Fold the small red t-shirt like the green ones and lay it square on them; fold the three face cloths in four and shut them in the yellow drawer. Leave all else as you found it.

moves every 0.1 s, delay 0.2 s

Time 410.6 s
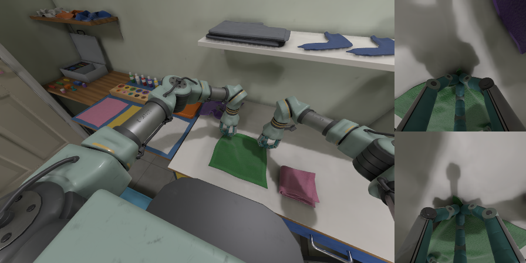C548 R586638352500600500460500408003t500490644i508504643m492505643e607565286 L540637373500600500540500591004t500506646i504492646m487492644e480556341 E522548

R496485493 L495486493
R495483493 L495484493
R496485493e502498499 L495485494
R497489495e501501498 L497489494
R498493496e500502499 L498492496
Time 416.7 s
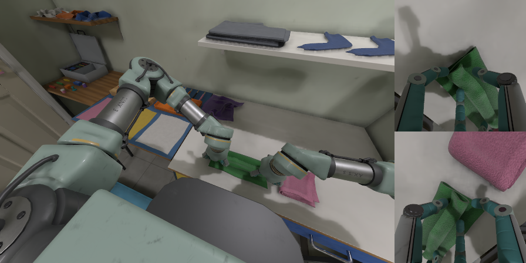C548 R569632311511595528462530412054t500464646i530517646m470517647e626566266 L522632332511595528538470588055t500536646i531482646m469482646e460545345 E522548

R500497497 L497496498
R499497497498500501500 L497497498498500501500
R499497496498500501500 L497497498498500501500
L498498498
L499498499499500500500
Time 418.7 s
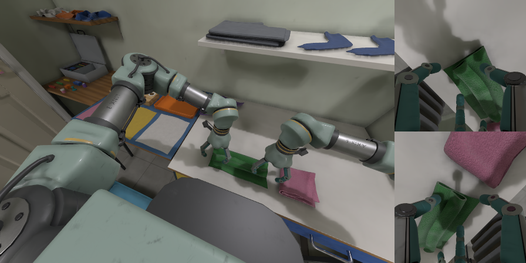C548 R571627313498600495461494408083t500450646i543525647m457525646e625561269 L521627332498600494539506592083t500550646i543475647m457475647e457542346 E522548

R500509501497500501500 L499509501497500501500
R500513499 L499512500499500501500
R499514499 L500514499
R500512499 L500512499
R499508499 L499509499
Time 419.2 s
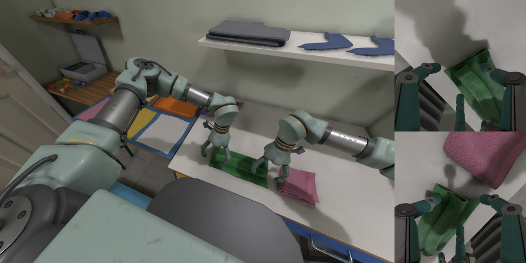C548 R572630314495599487461486409083t500450646i543525647m457525646e623562271 L520630333495599487539514591083t500550646i543475647m457475647e458545346 E522548

R500505499 L499505499
L499502499
hold
hold
R498499497t500499500 L498499497
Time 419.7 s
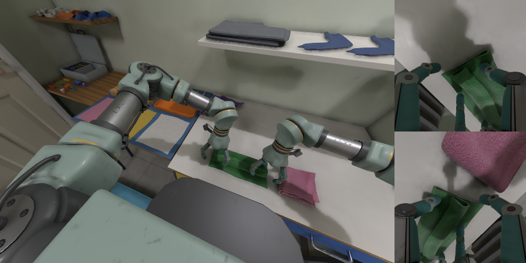C548 R572633314495599487461486409083t500450646i543525647m457525646e622565270 L520634333495599487539514591083t500550646i543475647m457475647e459548346 E522548

R497499495 L497499495
R496499492 L496499492
R496499490 L496499490
R495499489 L495499488
R495499488 L495498488
R495498489 L495498489
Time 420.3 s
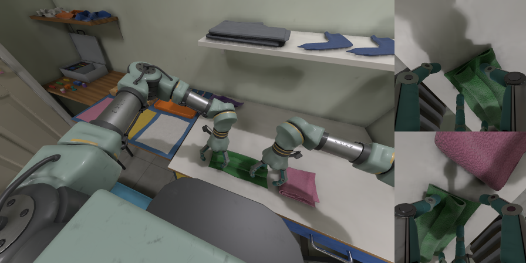C548 R571634311495599487461486409084t500450646i543525647m457525646e623565270 L519634330495599487539514591084t500550646i543475647m457475647e458548346 E522548

R496498491 L496498491
R497499493 L497499494
R498499495 L498499495
hold
L499499498
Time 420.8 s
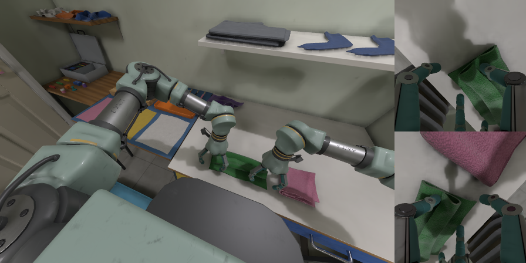C548 R569634307495599487461486409084t500450646i543525647m457525646e624566268 L518634326495599487539514591084t500550646i543475647m457475647e457548346 E522548

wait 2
R499499500502500499500 L500499500502500499500
R499500500504500498500 L501500501504500498500
R499501500506500497500 L502501503507500497500
R499502500508500497500 L502502504508500497500
R499503500509500496500 L503503503509500497500
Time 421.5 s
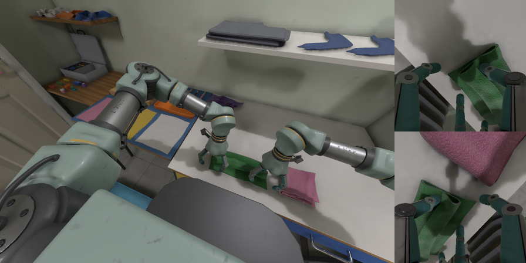C548 R569634307496599489461489409084t500450646i543525647m457525646e624566268 L518634326496599489539512591084t500550646i543475647m457475647e457548346 E522548

R499503500509500496500 L503503503509500496500
R499504500508500497500 L502504501508500496500e505499499
R499504500506500498500 L500504500506500497500e502500500
R499504499504500499500 L499504499504500498500
R499502499503500499500 L500502499
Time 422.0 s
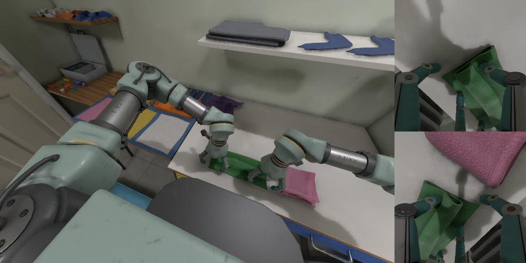C548 R569635308501600502461503408084t500450646i543525647m457525646e625567267 L519635329501600502539497592084t500550646i543475647m457475647e458548346 E522548

L499503499
L499501499501500500500
hold
Rt500501500
Lm499499501
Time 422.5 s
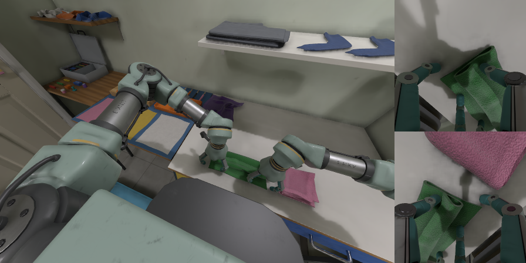C548 R569638308502600507461507408083t500449646i543525647m457524646e625569266 L520638329503600506539493592083t500550646i543475647m457475646e458549346 E522548

Rm499501501 Lt500511500
Lt500513500
hold
Lt500509500
Rt500501501m498502500 Lt500507500
Lt500506500
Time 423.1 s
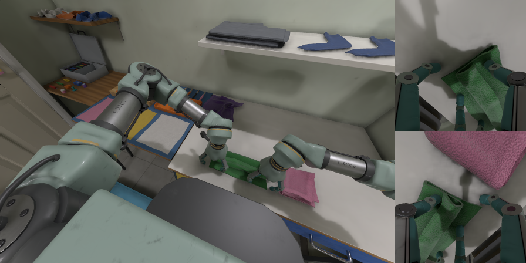C548 R569637308502600507461507408083t500450646i543525647m457524647e625569266 L520637329503600506539493592091t500561646i543475647m457475646e458549346 E522548

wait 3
Rt500500499
Rm498502500
hold
hold
Rt500487500
hold
hold
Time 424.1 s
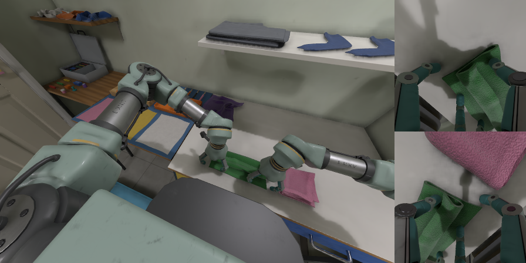C548 R569637308502600507461507408084t500450646i543525647m456525646e625569266 L520637329503600506539493592096t500568647i543475647m457475646e458549346 E522548

Rt500492500
Rt500493500
hold
hold
hold
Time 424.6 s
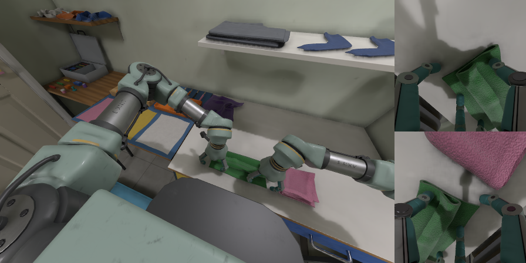C548 R569637308502600507461507408094t500435647i543525647m456525646e625569266 L520637329503600506539493592096t500568647i543475647m457475646e458549346 E522548

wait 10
R499498500 L499496499t500490500i508495500m491495500
R499497500 L499490499t500497500i515491500m481489499
R499495499 L499482499t500508500i521487500m471483497
R499494499 L500476500t500520500i518489501m477486499
R499493499499500500500 L503476502500501501500t500514500i515491499
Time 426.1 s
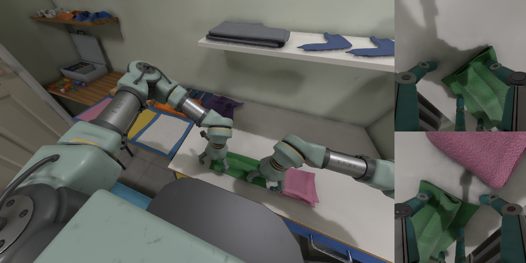C548 R569637308502600507461507408096t500432647i543525647m456526646e625568266 L519636329503600506539493592102t500562647i549472647m450472647e458548346 E522548

R500493499 L508480504t500506500m497498501
R500494500497500501500 L514487507499503501500t500504499
R500495500496500502500 L518492510498504500500t500503500
R500495501494500503500 L521496512498504501500
R500495500494500502500 L522497513498504501500t500499500
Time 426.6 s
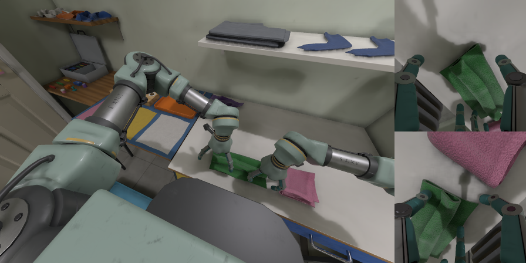C548 R569635308502600505461505408097t500432647i543525647m455526647e625567266 L522628330502600506540494591142t500580647i570459646m428458646e459542345 E522548

R500495500494500502500 L523498512498504501500t500499500
R500496500495500502500 L522497512498505500500
R500496500495500502500 L522497512499505500500
R500496500495500502500 L522497513499505500500
R500496499494500502500 L523498512499504501500
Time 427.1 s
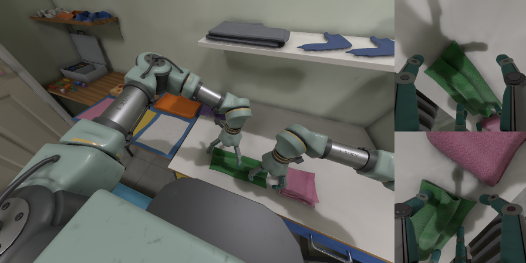C548 R569633308498600495461495408097t500432647i543525647m455526647e625566267 L533626337501600502548498588142t500582647i571459646m429458646e467542344 E522548

R500496500494500502500 L523499512498504501500
L523501511499504500500
L522504511500504500500
R499499499 L522506509500504500500
R499500499 L522507508500504500500
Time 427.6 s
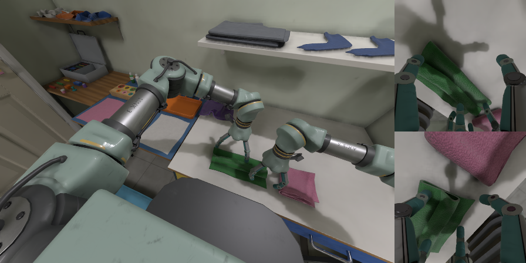C548 R569632308495599487461486409097t500432647i543525647m455526647e624565269 L544627342500600500554500584142t500582647i571459646m429458646e477543342 E522548

L522507508501504499500
R499500499 L522507508501503499500
R499500499 L519509508501503499500
R499501499 L515512506500503500500
L510514504
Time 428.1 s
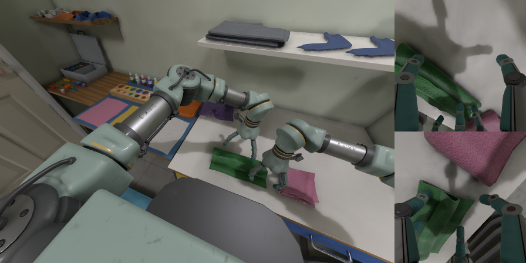C548 R569633308495599487461486409097t500432647i543525647m455526647e624565269 L555630347500600500558500581142t500582647i571459646m429458646e487548338 E522548

R499501499 L505514501
L501512500
L499509500
R498499500
hold
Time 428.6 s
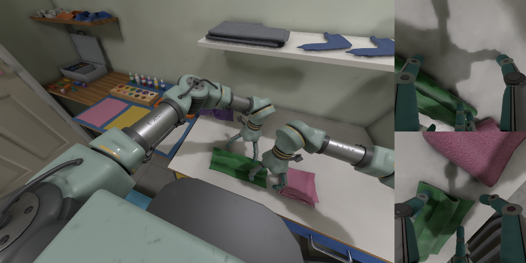C548 R569633308495599487461486409097t500432647i543525647m455526647e623565269 L559637348500600500560501580142t500582647i571459646m428459646e493553335 E522548

Lm502501501
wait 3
R498499497 Lm503502501
R497499495
R496499491
R495498490 Lm503502502
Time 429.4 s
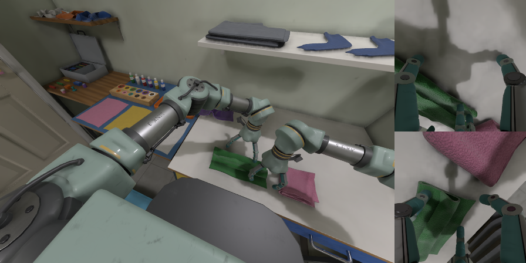C548 R569634308495599487461486409097t500432647i543525647m455526647e623566269 L559638349500600499560501580142t500582647i571459646m428458646e493555335 E522548

R495498489
R494499489 Lm504502502
R494499488 L498500499m504502502
R494499488
R495498490 Lm504502502
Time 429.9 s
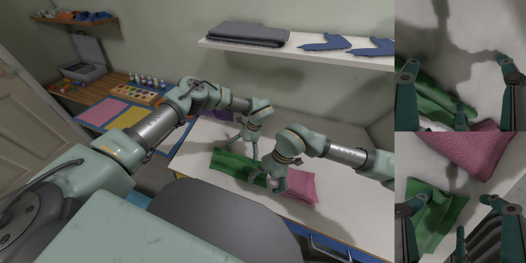C548 R567634304495599487461487409097t500432647i543525647m455526647e624566268 L559638348500600499560501580142t500582647i571459646m428459646e493555335 E522548

R495499491
R496499493
R497499495
Lm505502502
hold
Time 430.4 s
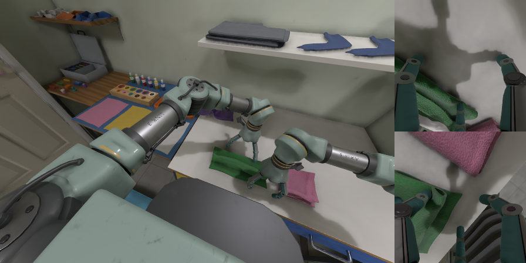C548 R565634300495599487461486409097t500432647i543525647m455526647e625567267 L559638348500600499560501580142t500582647i571459646m428459647e493555336 E522548

hold
hold
hold
R498499500
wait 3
R498499497
R497499494
R495499490 Lm505501501
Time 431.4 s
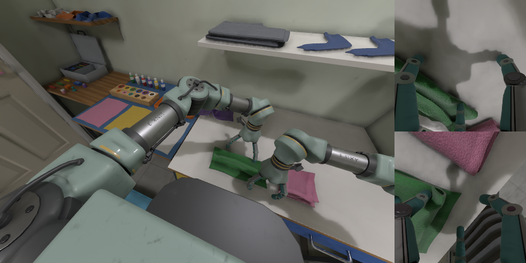C548 R565634299495599487461486409097t500432647i543525647m455526647e625567267 L559638348500600499560501580142t500582647i571459646m429459647e493555336 E522548

R493498488
R492499487
R492499486 Lm505502502
R492499487
R491498487
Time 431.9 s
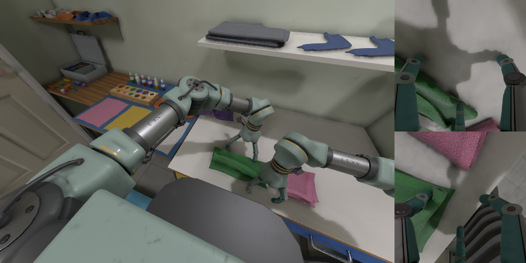C548 R563634295495599487461486409097t500432647i543525647m455526647e625568266 L559638348500600499560501580142t500582647i571459646m429459646e493555336 E522548

R490499488
R489499487
R489499488
R489498489
R490498491 Lm504502502
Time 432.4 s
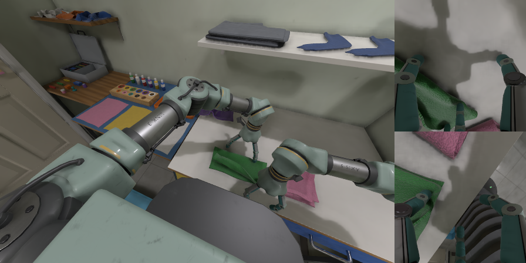C548 R559634289495599487461487409097t500432647i543525647m455526647e625570266 L559638348500600499560501580142t500582647i571459646m429459646e493555336 E522548

R491498492
R492499494
R494499496
R496499498
hold
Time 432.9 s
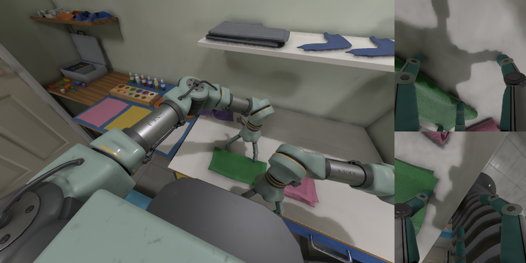C548 R555633285495599487461486409097t500432647i543525647m455526647e623571268 L559638348500600499560501580142t500582647i571459646m429459646e493555336 E522548

hold
Lm504502502
hold
R499498500t500512500i496498500m503497500 L499499500
R499495500t500521500i490494500m510494500 L499494499
R499490500i490494500m510494500 L498487499
R499486500t500513500i489494500m510494500 L497479500
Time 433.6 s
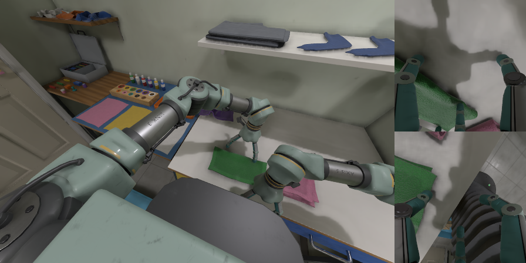C548 R555633285495599487461486409092t500437647i542524647m456525647e623571268 L559637348500600499560501580142t500582647i571459646m429459647e493555336 E522548

R498483500t500509500i489494500m510494500 L495474501m501501501
R496484503500499500500t500511500i491495500m510494500 L492475502m498499499
R494486506501498500500t500512500i495497500m509495500 L487478505500499500500m497499498
R492491510502496500500t500512500i497498500m505497500 L482483508500498500500m497499498
R491494512503495499500t500503500i498499500m502499500 L477487510500498500500m498499499
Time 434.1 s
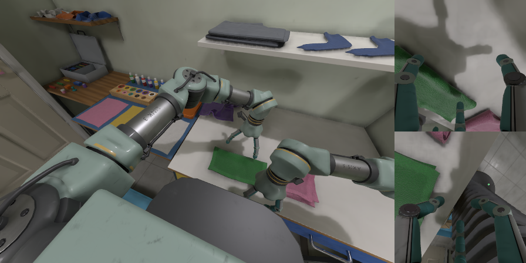C548 R554627286495599487462486409053t500460647i526515647m471516647e623568269 L557629349500600500560500580142t500582647i571459646m431460648e491549337 E522548

R490496514503495499500t500506498i491495497m509495497 L474491511500498500500
R490497515502495499500t500504500i499500500m501499500 L472492512500498500500
R489498516502495499500t500506499i494496498m506496498 L472493512500497500500
R489498515503495499500t500512496i488493494m513493494 L472492513500497500500
R489498515503495499500t500501500i501500500m501500500 L472492513
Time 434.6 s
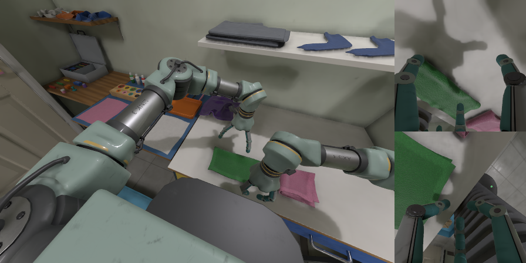C548 R551625292497599491469490406036t500470646i521512646m479512646e619565275 L547624354500600500558500582142t500582647i571459646m429459647e482544340 E522548

R490498515503495500500i506504502m494504502 L472492512500498500500
R490498515503494500500t500495503i510506504 L472493512500498500500
R490498515503494500500 L472493512500497500500
R489497515503495499500 L473492512
R489497515503495499500 L473492512500498500500
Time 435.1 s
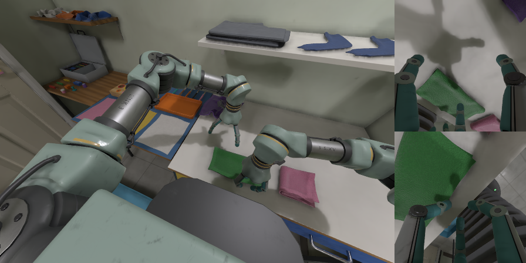C548 R546625299498600495477494403037t500472646i523513646m477513646e614564280 L534621360500600500554500584142t500582647i571459646m429459647e470541343 E522548

R489498515503495499500 L473492512500498500500
R490498515503494499500 L472493512500497500500
R489499516502495499500 L472493511500497501500
R488499517502494500500 L472493510500497501500
R486501518501494500500 L471493508500497500500
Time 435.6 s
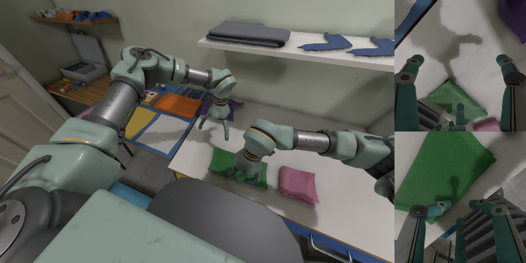C548 R542625307500600499485499401040t500472647i524514647m476514646e608562285 L522618366500600500551500586142t500582647i571459646m429459647e459538345 E522548

R485502519501494500500 L471494508500497500500
R484502520500494500500 L471494507500497500500
R484502520500494500500 L471494506500497500500
R484502521501493500500 L471494506500497500500
R484503520501493500500 L470494506500496500500
